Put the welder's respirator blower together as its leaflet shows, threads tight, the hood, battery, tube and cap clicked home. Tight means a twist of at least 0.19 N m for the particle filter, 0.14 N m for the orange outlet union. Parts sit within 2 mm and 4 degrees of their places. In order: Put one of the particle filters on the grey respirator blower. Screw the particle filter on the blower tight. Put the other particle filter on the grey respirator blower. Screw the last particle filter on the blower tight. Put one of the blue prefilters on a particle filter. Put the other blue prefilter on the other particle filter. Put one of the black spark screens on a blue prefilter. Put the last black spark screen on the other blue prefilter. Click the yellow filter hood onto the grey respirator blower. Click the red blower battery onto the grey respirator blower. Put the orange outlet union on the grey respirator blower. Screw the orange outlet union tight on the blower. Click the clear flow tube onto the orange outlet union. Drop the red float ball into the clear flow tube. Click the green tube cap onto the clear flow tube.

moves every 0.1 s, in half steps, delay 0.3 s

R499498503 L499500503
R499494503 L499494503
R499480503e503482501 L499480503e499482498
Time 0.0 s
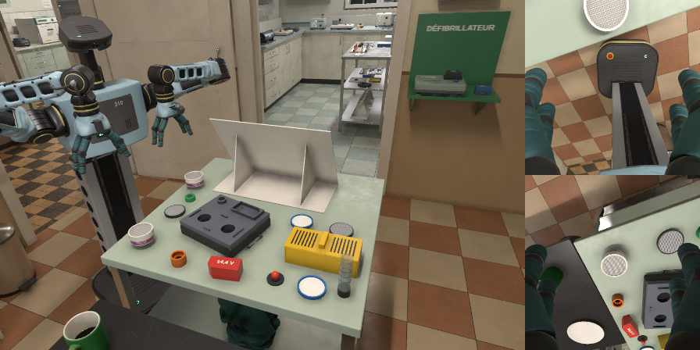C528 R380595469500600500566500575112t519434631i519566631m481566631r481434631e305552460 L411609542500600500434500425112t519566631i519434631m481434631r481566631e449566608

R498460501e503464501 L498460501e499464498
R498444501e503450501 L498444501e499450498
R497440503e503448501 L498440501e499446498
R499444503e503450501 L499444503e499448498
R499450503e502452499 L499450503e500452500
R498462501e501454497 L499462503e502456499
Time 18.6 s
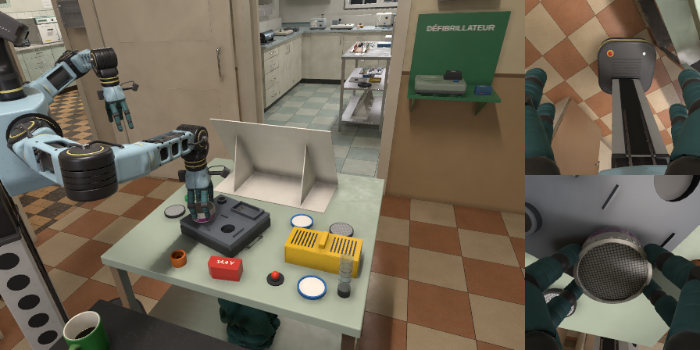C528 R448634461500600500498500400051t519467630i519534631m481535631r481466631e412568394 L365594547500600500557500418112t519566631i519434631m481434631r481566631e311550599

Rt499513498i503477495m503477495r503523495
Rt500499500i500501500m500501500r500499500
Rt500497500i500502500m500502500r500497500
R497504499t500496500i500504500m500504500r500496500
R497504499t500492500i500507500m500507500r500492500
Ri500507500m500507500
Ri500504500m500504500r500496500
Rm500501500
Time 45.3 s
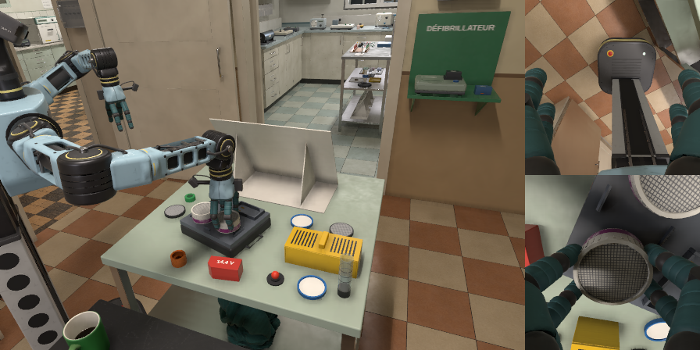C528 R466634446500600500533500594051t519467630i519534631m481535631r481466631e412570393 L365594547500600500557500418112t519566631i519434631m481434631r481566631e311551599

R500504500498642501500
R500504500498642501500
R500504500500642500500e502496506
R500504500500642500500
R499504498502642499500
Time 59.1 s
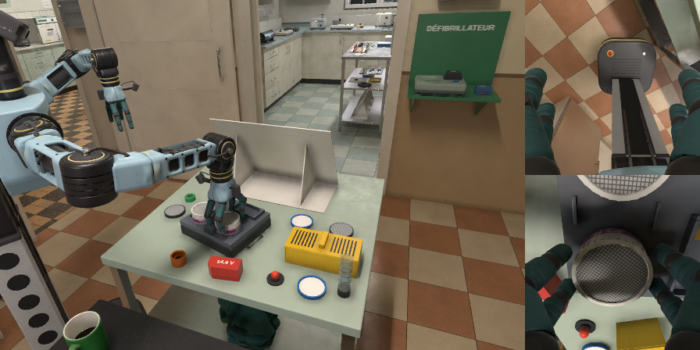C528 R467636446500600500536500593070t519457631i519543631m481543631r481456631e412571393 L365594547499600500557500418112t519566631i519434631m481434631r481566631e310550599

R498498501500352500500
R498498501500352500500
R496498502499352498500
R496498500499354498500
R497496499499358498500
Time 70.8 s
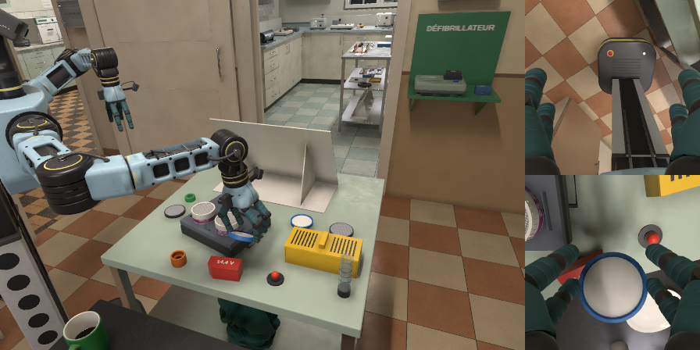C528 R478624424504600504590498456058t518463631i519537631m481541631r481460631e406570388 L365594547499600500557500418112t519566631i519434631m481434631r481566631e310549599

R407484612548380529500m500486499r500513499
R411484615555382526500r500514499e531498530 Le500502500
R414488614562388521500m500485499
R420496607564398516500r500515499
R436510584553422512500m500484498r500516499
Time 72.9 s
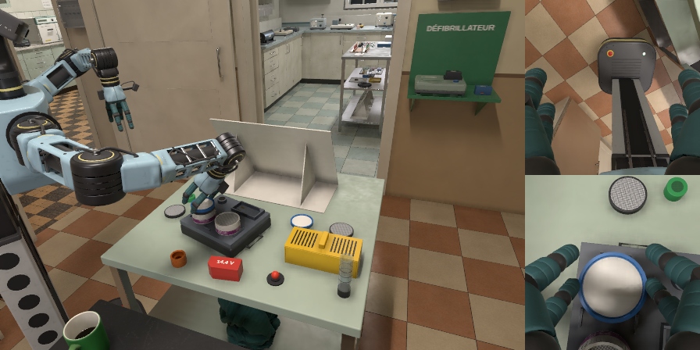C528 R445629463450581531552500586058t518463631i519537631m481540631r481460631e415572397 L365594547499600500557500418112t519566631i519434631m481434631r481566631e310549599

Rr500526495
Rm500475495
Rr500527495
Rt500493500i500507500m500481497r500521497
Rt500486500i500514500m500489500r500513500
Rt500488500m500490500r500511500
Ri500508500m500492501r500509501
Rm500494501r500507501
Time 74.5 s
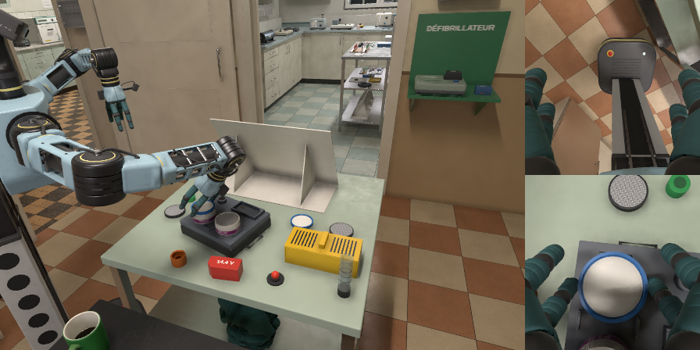C528 R445630463450581531552500586085t518450631i519550631m481543632r481457632e415572397 L365594547499600500557500418112t519566631i519434631m481434631r481566631e310549599

Rr500494499
hold
hold
R498494501
R498480501
R504460500499504498500
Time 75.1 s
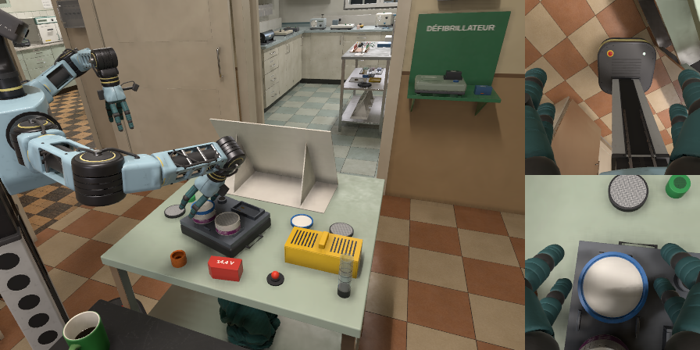C528 R445630463450581531552500586085t518450631i519550631m481550631r481450631e415572397 L365594547499600500557500418112t519566631i519434631m481434631r481566631e310549599

R527442501491522495500
R556434504481542491500
R590454507473564488500
R615484509471582484500
R630510507473594483500
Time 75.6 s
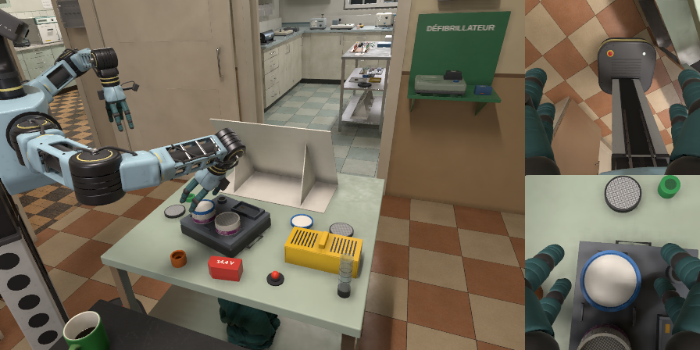C528 R449622463455583532560502580085t518450631i519550631m481550631r481450631e415571397 L365594547499600500557500418112t519566631i519434631m481434631r481566631e310549599

R634522507479600481500
R634526507485602480500e521496532 Le502500499
R634528507491604480500e519496533
R636528506500604480500
R636530506507604482500
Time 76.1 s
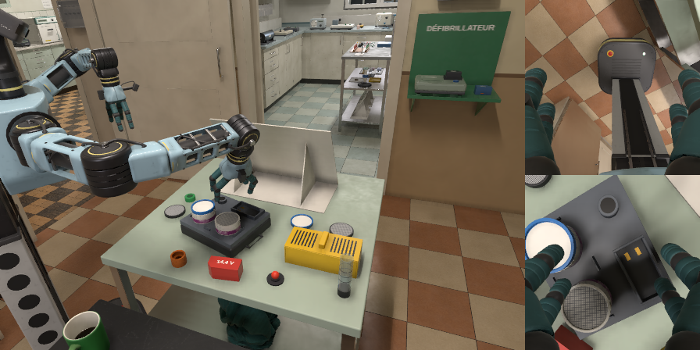C528 R473622464482592535594506535085t518450631i519551631m481550631r481450631e418570402 L365594547499600500557500418112t519566631i519434631m481434631r481566631e310549599

R636532506516604482500
R634534507522602481500
R627536506527596482500
R613540505530584483500
R582542503524562485500
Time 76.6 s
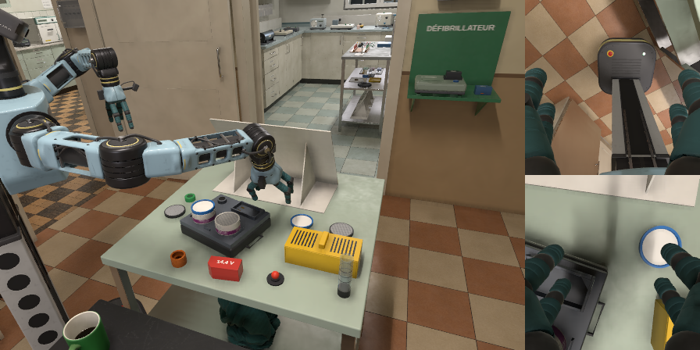C528 R502629466518591537593497462085t518450631i519551631m481550631r481450631e423571410 L365594547500600500557500418112t519566631i519434631m481434631r481566631e310549599

R551540502517538488500
R524530500508520492500
hold
hold
hold
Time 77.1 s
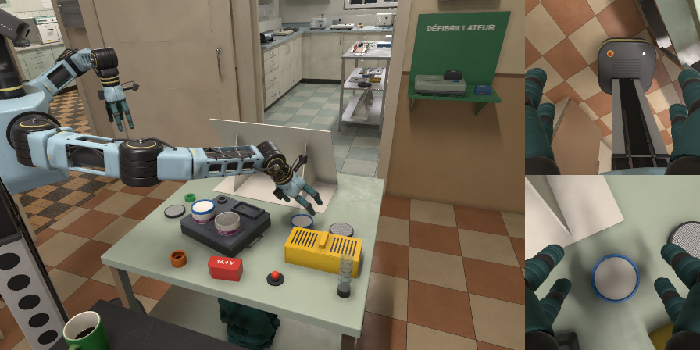C528 R522638467544582537564500423085t518450631i519551631m481550631r481450631e426578422 L365594547500600500557500418112t519566631i519434631m481434631r481566631e310549599

hold
R496512500
R496528500502500499500
R496542502
R498548501
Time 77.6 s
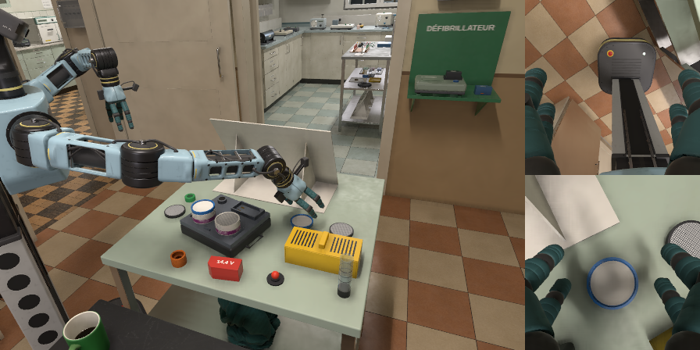C528 R523639467545582536563500422085t518450631i519551631m481550631r481450631e427578422 L365594547499600500557500418112t519566631i519434631m481434631r481566631e310549599

R496544502
R496536500
R496520502
R496510500
hold
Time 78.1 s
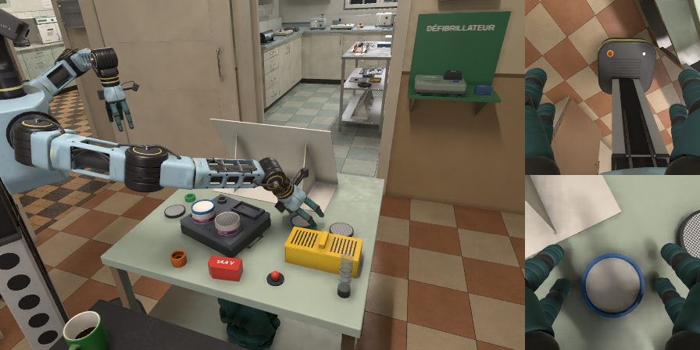C528 R523648467545581537563500422085t518450631i519551631m481550631r481450631e426583425 L365594547499600500557500418112t519566631i519434631m481434631r481566631e310549599

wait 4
R496496502
hold
hold
Rt500512500i500488500m500489500r500511500
R496498500
Rt500511500i500489500m500489500r500511500
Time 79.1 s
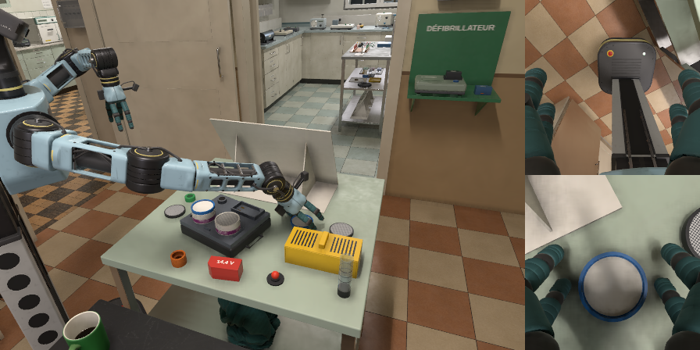C528 R523649467545581537563500422085t518450631i519551631m481550631r481450631e426584426 L365594547499600500557500418112t519566631i519434631m481434631r481566631e310549599

R496496500t500504500i500493500m500493500r500507500
R496478500t500514498i500477497m500476497r500524497e506484498
R496456500t500525493i500461488m500459488r500541488
R488422497500496500500t500497500i500504500m500497499r500503499
R475400493498492501500t500488502m500497499r500503499
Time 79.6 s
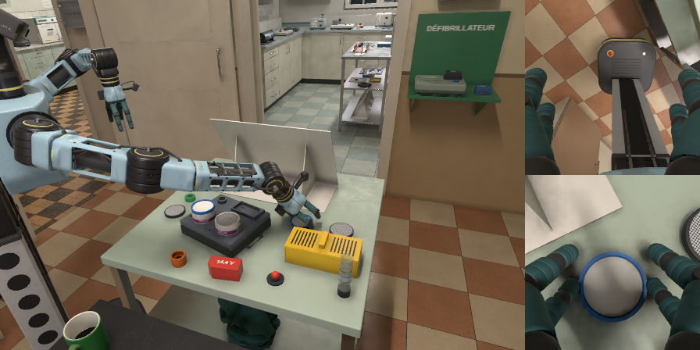C528 R523649467545581537563500422052t518466631i519533631m481540631r481460632e426583426 L365594547499600500557500418112t519566631i519434631m481434631r481566631e310549599

R447394484496482502500
R420402476497472503500m500494500r500506500
R393426466497462503500
R378446459497456503500m500493500r500507500
R368460457497452503500m500492500r500508500
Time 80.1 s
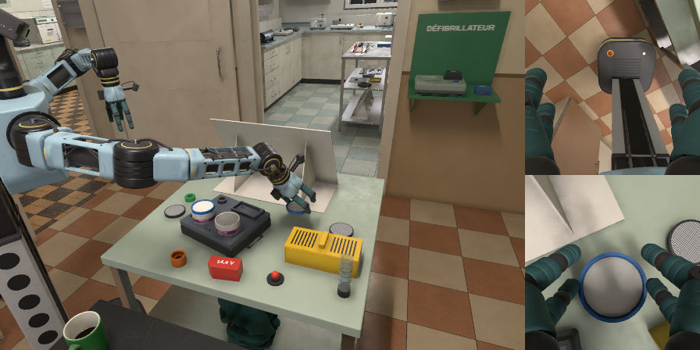C528 R518633466543582538567499426054t518464631i519535631m481541631r481459631e425575417 L365594547499600500557500418112t519566631i519434631m481434631r481566631e310549599

R363468457498450505500m500491500
R363470457500450504500r500509500
R363474457502450504500m500490500r500510500
R371480458505452502500
R381488462505456502500m500489499r500511499e430498445
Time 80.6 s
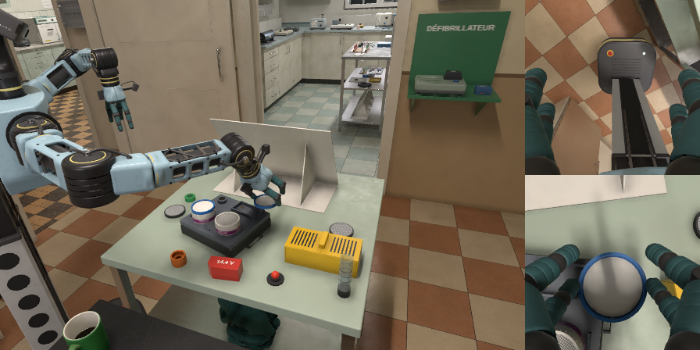C528 R490623457527583548588499452058t518463631i519537631m481540631r481460631e409571391 L365594547499600500557500418112t519566631i519434631m481434631r481566631e310549599

R409504472504466500500r500512499e448502461
R440516482503476501500m500488499e469504479
R468516492503486501500m500487499r500513499e487502490
Re498500496
Rm500486499r500514499
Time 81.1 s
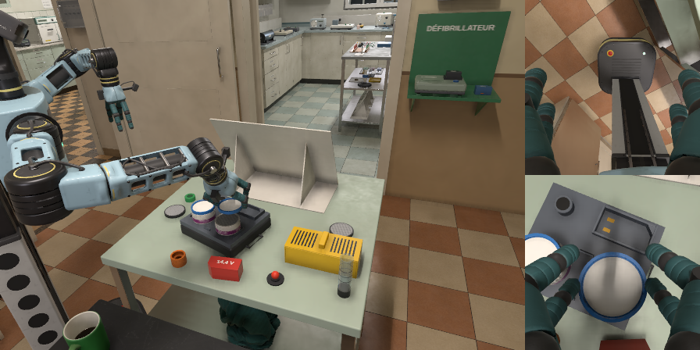C528 R468621450514582556597499478058t518463631i519537631m481540631r481460631e395570380 L365594547499600500557500418112t519566631i519434631m481434631r481566631e310550599

R496500500
Rm500485498r500515498
Rr500516498
Rm500484498
Rr500517498
R498500501m500483498
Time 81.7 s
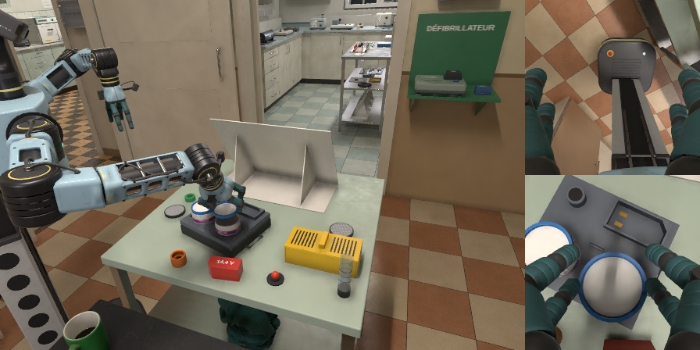C528 R467623449511582557598500481058t518463631i519537631m481540631r481460631e394570379 L365594547499600500557500418112t519566631i519434631m481434631r481566631e310549599

hold
Rm500482498r500518498
R497498499
Rm500481498r500519497
Rr500520497
R498498501m500480497
R498502501m500479497r500520497
R499510503r500521497
R499520503m500478497
R499526503r500522497
R498528501m500477496
R498524501r500523496
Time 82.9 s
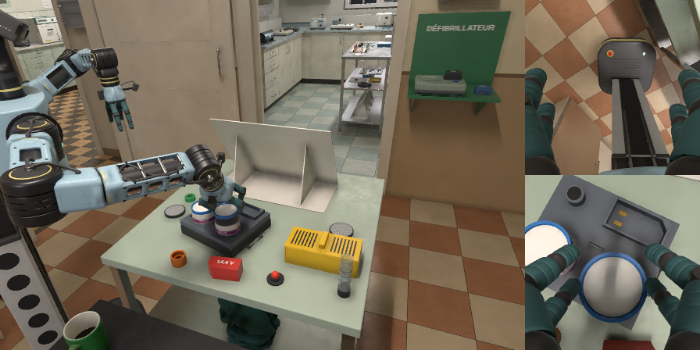C528 R467624449511582557598500481058t518463631i519537631m481540631r481461631e395570380 L365594547499600500557500418112t519566631i519434631m481434631r481566631e310549599

R497518499m500476496
R497508499500500500500
Rm500475496r500524496
hold
R498500501m500474496r500525496
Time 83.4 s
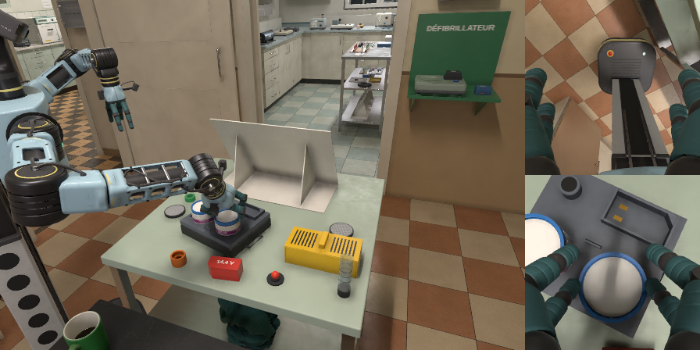C528 R467630449511581557598500481058t518463631i519537631m481540631r481461631e396570380 L365594547499600500557500418112t519566631i519434631m481434631r481566631e310549599

hold
Rt500493500i500507500m500480497r500519497
Rt500489500i500511500m500486499r500514499
Rm500487500r500512500
Rm500489500r500511500
Rt500498500m500490500r500510500
Rm500492500r500508500
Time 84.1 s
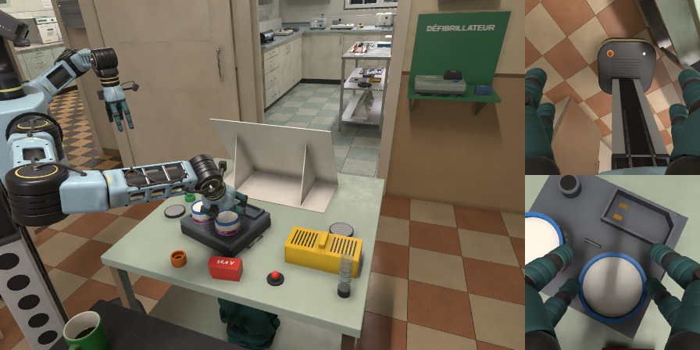C528 R467630449511582557598500481069t518457631i519542631m481540631r481460631e396570380 L365594547499600500557500418112t519566631i519434631m481434631r481566631e310549599

Rm500493500r500507500
Rm500495500r500505500
Rm500496500r500504500
Rm500498500r500502500
Rm500499500r500501500
Rm500500501r500500501
Rm500502501r500499501
Rm500503500r500498500
Rm500504500r500497500
Rm500505499r500495499
hold
Rm500503499
Rr500498500
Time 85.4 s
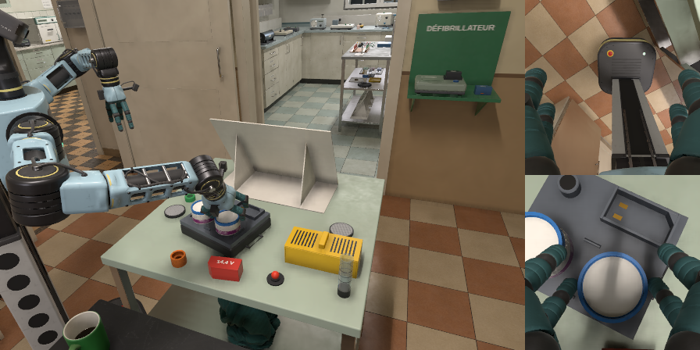C528 R467630449511582557598500481079t518452631i519548631m481544632r481456632e396570380 L365594547499600500557500418112t519566631i519434631m481434631r481566631e310549599

Rr500499500
R496494500
R496478500
R488458503497496497500
R464440512487482490500
R431434521477464482500
